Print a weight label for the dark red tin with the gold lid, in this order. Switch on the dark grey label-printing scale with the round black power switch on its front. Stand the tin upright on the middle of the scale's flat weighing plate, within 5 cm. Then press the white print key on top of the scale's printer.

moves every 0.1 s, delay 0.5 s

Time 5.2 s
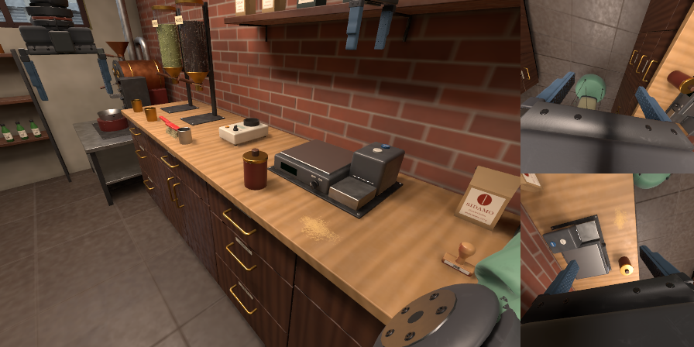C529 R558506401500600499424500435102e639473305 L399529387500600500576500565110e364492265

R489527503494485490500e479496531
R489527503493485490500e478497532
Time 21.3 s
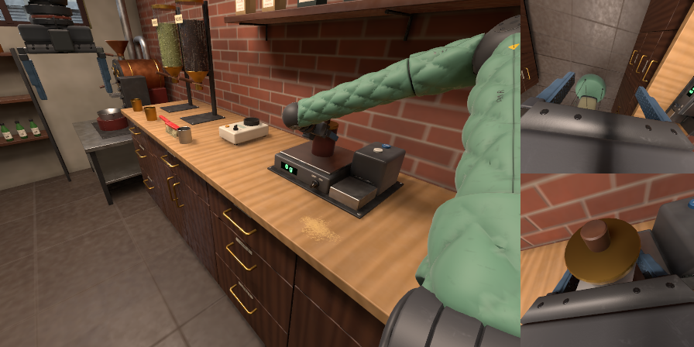C529 R564585477566550556565499424089e615505367 L399529386500600500576500565110e364491264

hold
hold
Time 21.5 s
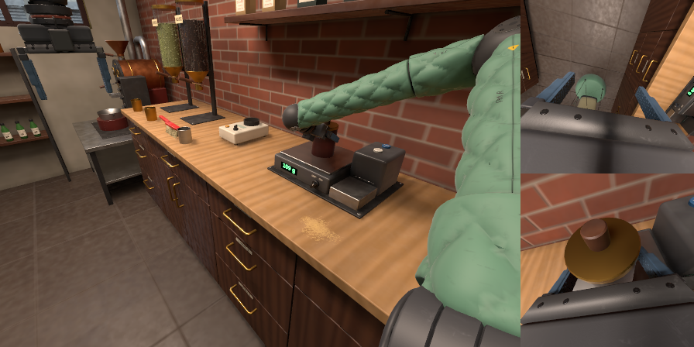C529 R564585477566550556565500424109e615505368 L399529386500600500576500565110e364491264

hold
R495493493
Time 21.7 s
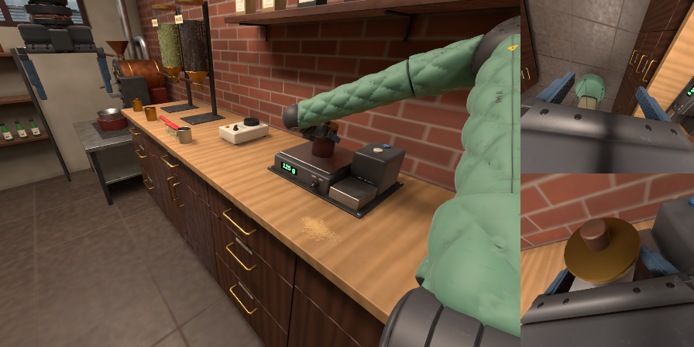C529 R564585477566550556565500424110e615505368 L399529386500600500576500565110e364491264

R487487487
R477480479
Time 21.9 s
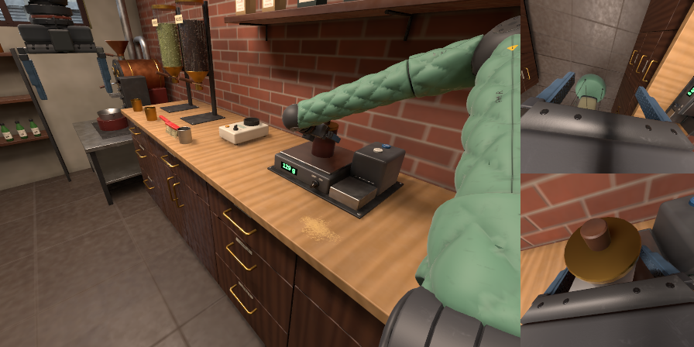C529 R564585477566550556565500424110e615505368 L399529386500600500576500565110e364491264

R472476473e488490503
R474473467499499501500e493490499
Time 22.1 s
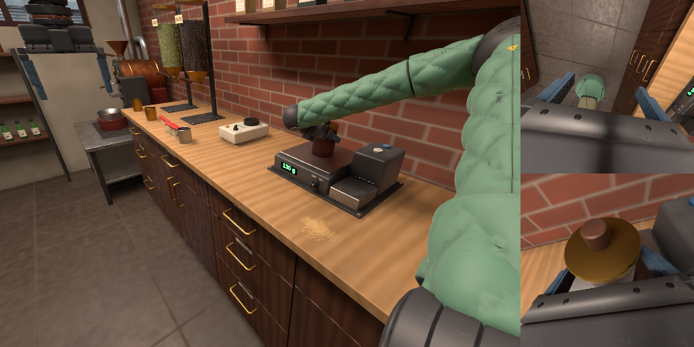C529 R564585477566550556565500424110e615505368 L399529386500600500576500565110e364491264

R483474465498498502460
R503481470497497502460
